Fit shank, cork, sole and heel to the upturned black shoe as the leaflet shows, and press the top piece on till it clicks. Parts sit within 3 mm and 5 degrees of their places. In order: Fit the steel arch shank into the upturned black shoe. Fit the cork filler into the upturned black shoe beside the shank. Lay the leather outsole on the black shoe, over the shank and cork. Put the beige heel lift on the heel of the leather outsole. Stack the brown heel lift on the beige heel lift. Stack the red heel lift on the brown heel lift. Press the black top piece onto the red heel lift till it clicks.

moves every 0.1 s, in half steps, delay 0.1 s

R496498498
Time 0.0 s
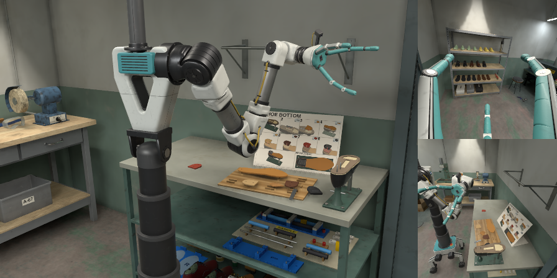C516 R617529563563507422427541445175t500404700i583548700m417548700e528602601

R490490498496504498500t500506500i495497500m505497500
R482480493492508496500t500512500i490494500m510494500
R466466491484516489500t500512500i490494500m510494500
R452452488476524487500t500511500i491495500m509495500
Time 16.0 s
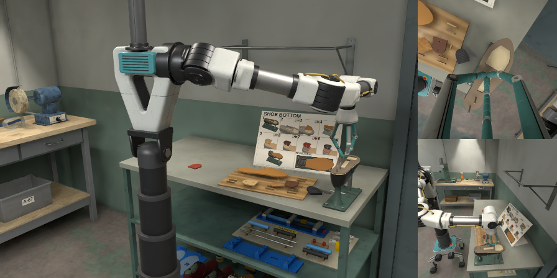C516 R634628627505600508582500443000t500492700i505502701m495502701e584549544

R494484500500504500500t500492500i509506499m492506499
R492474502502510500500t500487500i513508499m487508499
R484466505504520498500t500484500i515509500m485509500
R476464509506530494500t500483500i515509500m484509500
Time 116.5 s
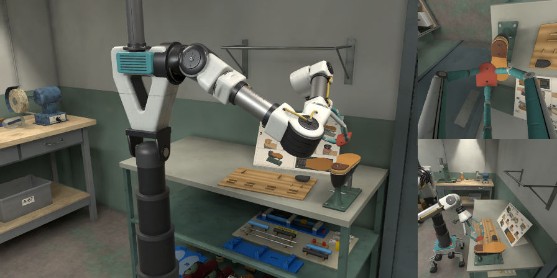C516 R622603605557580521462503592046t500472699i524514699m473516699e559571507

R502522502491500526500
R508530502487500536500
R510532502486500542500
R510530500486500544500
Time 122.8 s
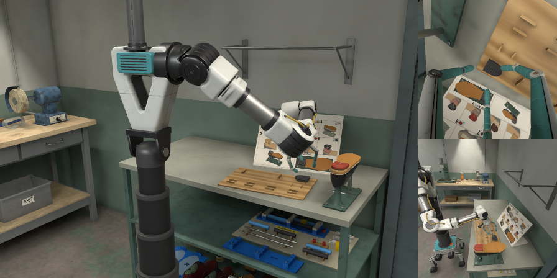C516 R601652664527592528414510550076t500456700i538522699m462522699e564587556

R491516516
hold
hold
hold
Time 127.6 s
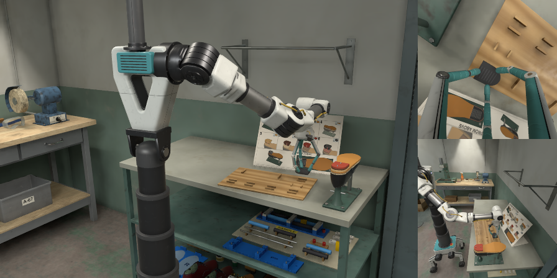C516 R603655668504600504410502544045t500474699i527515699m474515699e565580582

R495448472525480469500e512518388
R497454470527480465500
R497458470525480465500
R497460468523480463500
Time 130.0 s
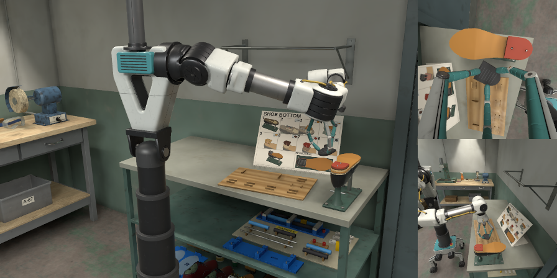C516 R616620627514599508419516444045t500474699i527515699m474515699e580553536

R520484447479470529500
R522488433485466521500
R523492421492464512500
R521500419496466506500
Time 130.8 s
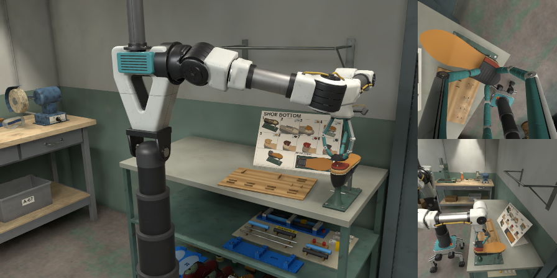C516 R622621606499600498440498420045t500474699i527515699m474515699e580545529

R498504494500498500500
hold
hold
hold
hold
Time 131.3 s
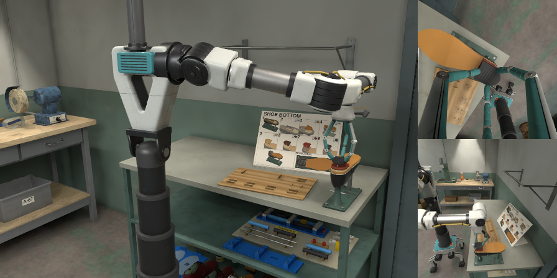C516 R622622606499600498441498419045t500474699i527515699m474515699e580545528

hold
R498500500
R498504500
R498508500
R496508498
R496510498
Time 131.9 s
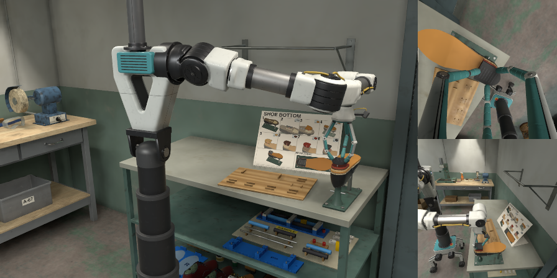C516 R623623606499600498441498419045t500474699i527515699m474515699e580546528

R496510498500498500500
R496510500
hold
hold
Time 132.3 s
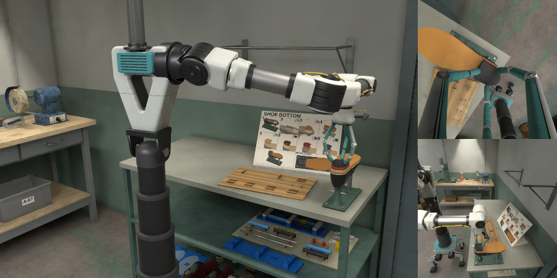C516 R622625606499600498441498419045t500474699i526515699m474514699e580546529

R498506498
R498508498
R498512498
R498516498
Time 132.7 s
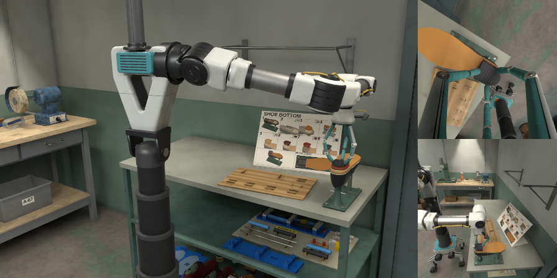C516 R622625606499600499441498419045t500474699i526515699m474514699e580546529

R498518498
R498520498
hold
hold
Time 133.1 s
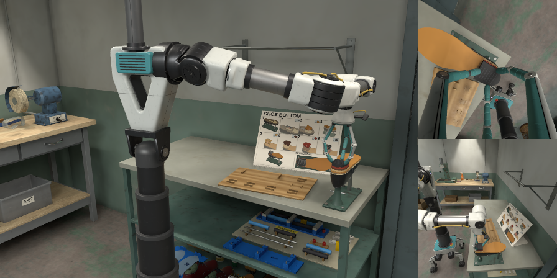C516 R622625606499600499441499419045t500474699i526516699m474515699e580547529

R498512496
R498502496
R498498496
R498494496
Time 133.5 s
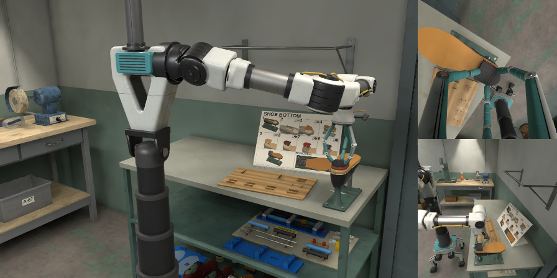C516 R622625606499600499442498419045t500474699i526516699m473515700e580547529

hold
hold
R496496498500500500500
hold
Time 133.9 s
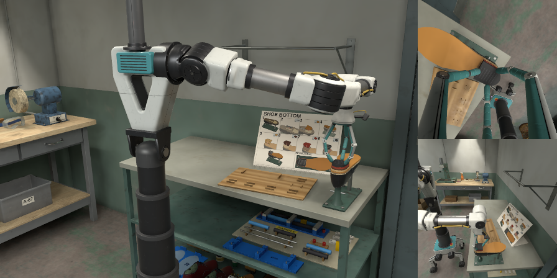C516 R622625606498600499442498419045t500474699i526515699m473514700e580546528

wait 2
Rt500510497m517491495
Rt500506498i489493497m512494496
Rt500495500i499499499m502500499
Rt500487501i508505500m492506500
Rt500485501i510506500m490507500
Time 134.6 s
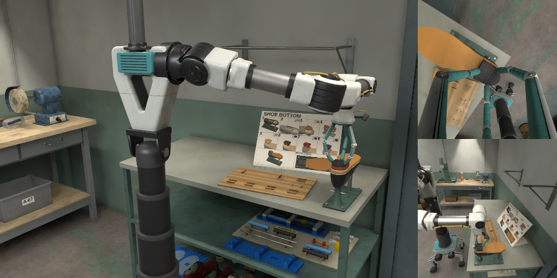C516 R622625606498600499442498419046t500472698i526515699m473514699e580546528

Rt500488501i510506501m490507501
Rt500496500m496503500
Ri501501500
R496496500
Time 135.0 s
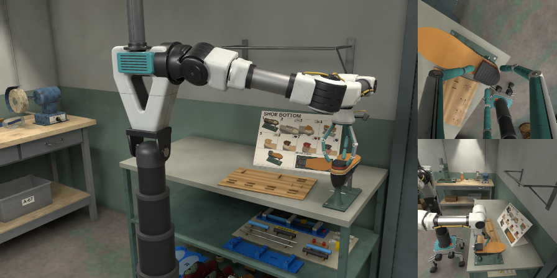C516 R622625606498600499442498419072t500458700i536521700m464521699e580546528

R496486500500500498500
R496472500500502496500
R494452500504502488500
R488440502511502478500
R482438505517500471500
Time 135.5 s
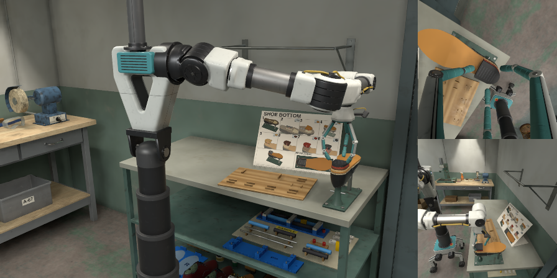C516 R623620606502600500441501419071t500458699i536521699m464521699e580541525

R476442507521498465500
R472450513523498463500
R467456517523498463500
R463460521523500463500
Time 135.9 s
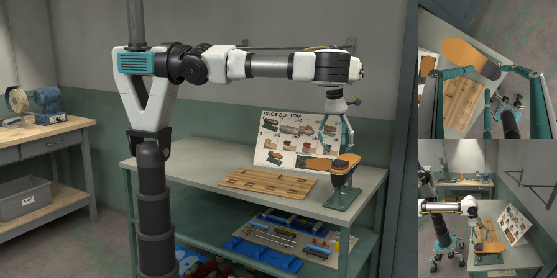C516 R621611608523597512444523420071t500458699i536521699m464521699e577517516

R461460525523500463500
R453458532523500465500
R444456544523498467500
R440456554517500473500
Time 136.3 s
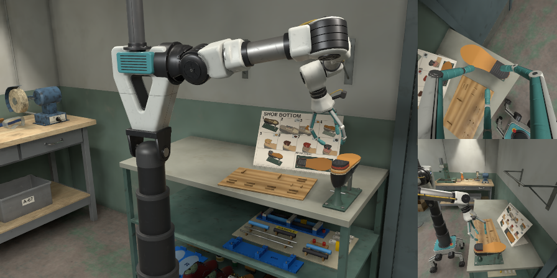C516 R616604613543587524452545425071t500458699i536521699m464521699e574505514

R442462556511500482500
R452472548506500490500
R467484537
R477490521
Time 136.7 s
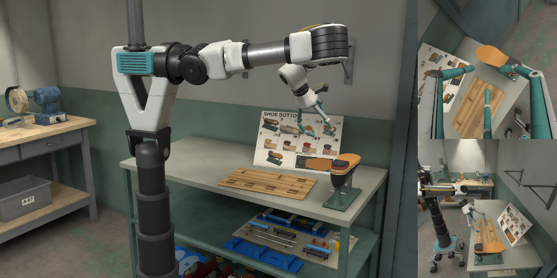C516 R607598622552580530457555428071t500458699i536521699m464521699e577515516

R488494512500500500500
R494496504
hold
hold
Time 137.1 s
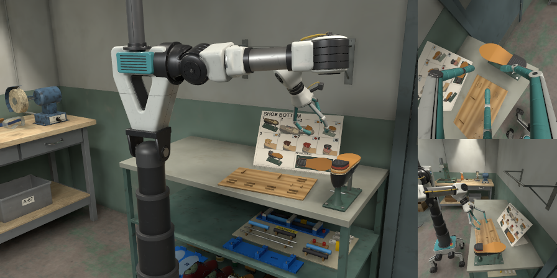C516 R606597624552580530457555429071t500458699i536521699m464521699e577518516

hold
hold
hold
R494498502
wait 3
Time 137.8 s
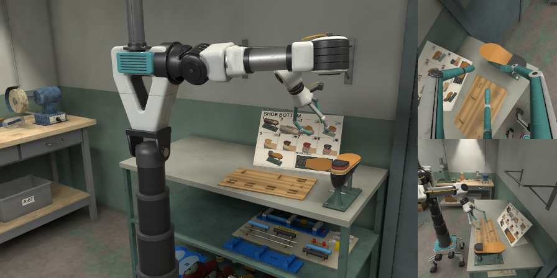C516 R605597625552580530457555429071t500458699i536521699m464521699e577518517

hold
hold
hold
hold
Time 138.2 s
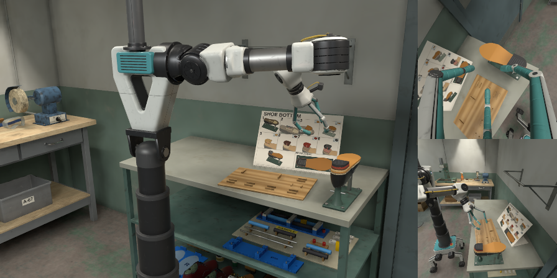C516 R605597625552580530457555429071t500458699i536521699m464521699e577518517

hold
hold
hold
hold
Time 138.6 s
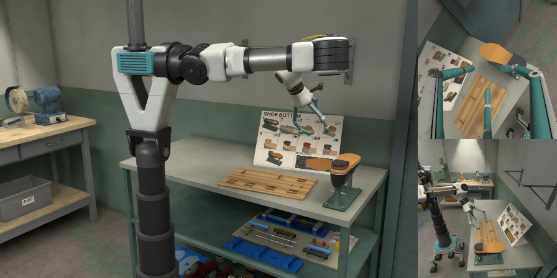C516 R605597625552580530457555429071t500458699i536521699m464521699e577518517

done
